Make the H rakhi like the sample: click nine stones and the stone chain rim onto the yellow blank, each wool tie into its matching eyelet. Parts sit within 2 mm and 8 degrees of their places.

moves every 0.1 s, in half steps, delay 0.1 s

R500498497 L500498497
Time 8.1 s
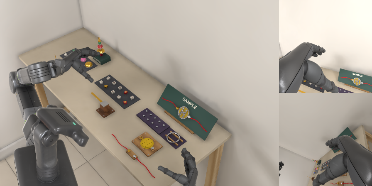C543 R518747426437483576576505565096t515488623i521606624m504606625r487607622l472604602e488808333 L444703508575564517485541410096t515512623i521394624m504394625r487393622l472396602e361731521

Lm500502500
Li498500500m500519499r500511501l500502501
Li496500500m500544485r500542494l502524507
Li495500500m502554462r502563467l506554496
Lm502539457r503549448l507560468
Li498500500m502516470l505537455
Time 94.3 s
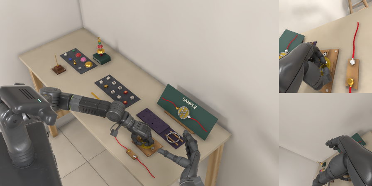C543 R518722425437483576576505565096t515488623i521606624m504606625r487607622l472604602e487774324 L491806489510599497403510524003t517467607i519442604m506456574r490460566l478461559e388754516

L506482506501498504500t497515501i494469505
L530472509501498504500t497515507i494462508
L551470513501496504500t497513508i498485506
L565474516501496504500i501504504
L571482519501496504500i502512501
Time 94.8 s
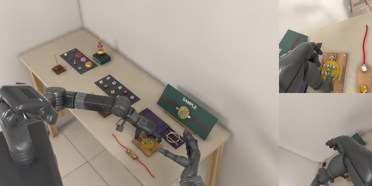C543 R519722426437483576576505565096t515488623i521606624m504606625r487607622l472604602e487774324 L497801492506600498403507522044t514489614i513404616m506456574r490460566l478461559e393754516

L572486520501496504500t501501501i502509500
L572490520501496504500t502500500
L574494519501498504500
L567500517503498503500
L558506515503496503500
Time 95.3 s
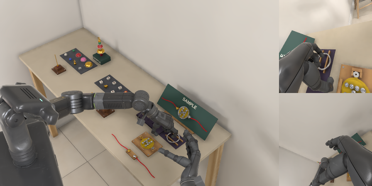C543 R519722426437483576576505565096t515488623i521606624m504606625r487607622l472604602e487774324 L517799497502600499402502519040t515491616i515416617m506456574r490460566l478461559e413755511

L540510511503496503500
L523512505
L507510504500498500500
L501504501
hold
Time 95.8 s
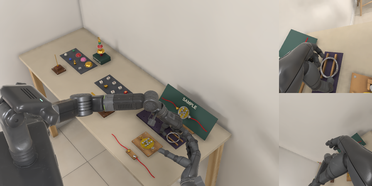C543 R519722426437483576576505565096t515488623i521606624m504606625r487607622l472604602e487774324 L525802500500600499401500517040t515491615i515416617m506456574r490460566l478461559e424755507

hold
hold
L499502499
L499508499
L499512499
L499508499
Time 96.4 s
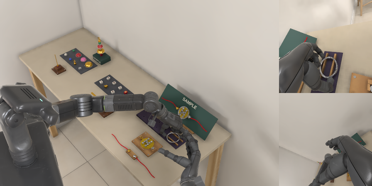C543 R519722426437483576576505565096t515488623i521606624m504606625r487607622l472604602e487774324 L525803500500600499401500517040t515491615i515416617m506456574r490460566l478461559e424756507

L500504497
hold
L499502499
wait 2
Lt500495493i500504493
Lt500496500i500503500m500500499
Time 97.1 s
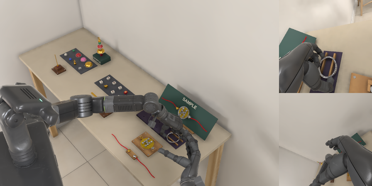C543 R519722426437483576576505565096t515488623i521606624m504606625r487607622l472604602e487774324 L525804500500600499401500517037t515489614i515418614m506456574r490460566l478461559e424756506

L499498499t500494499i500506499m501500497r500499498l501500498
Lt500494499i500506499r500500497
Lt500494497i501506497m500500497r500500497l501500497
Lt500493498i501507497m500500497r500500497
Lm500500497r500500497l500500498
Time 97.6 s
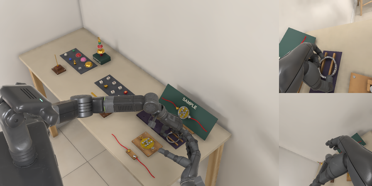C543 R519722426437483576576505565096t515488623i521606624m504606625r487607622l472604602e487774324 L525805500500600499401500517034t515487612i515420613m506456571r490460563l479460556e424756506

Lm500500497r500500497l500500498
Lm500500497r500500497l500499498
hold
L499494499m500500497r500499498l500499498
L497488500
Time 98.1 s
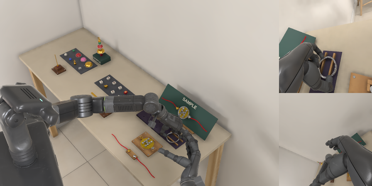C543 R519722426437483576576505565096t515488623i521606624m504606625r487607622l472604602e487774324 L525805500500600499401500517034t515487612i515420612m506456566r490460559l479460553e424756506

L493482499
L484478496m500499498r499499499l500499499
L470476493
L453474488e458490526
L435476484r500499499l500500499
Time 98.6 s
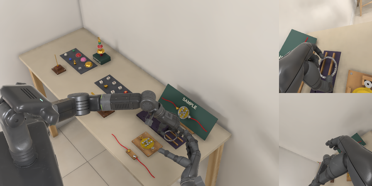C543 R519722426437483576576505565096t515488623i521606624m504606625r487607622l472604602e487774324 L519799498500600500401500517034t515487612i515420612m506455563r490458557l478458552e418755510

L423482481
L416492480
L415502479
L426510481
L449516487
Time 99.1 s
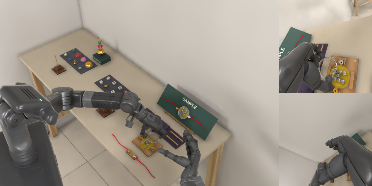C543 R519722426437483576576505565096t515488623i521606624m504606625r487607622l472604602e487774324 L498798494500600500401500517034t515487612i515420612m506455563r490458556l478458551e399753516

L472518492
L486516495
L494510497
hold
hold
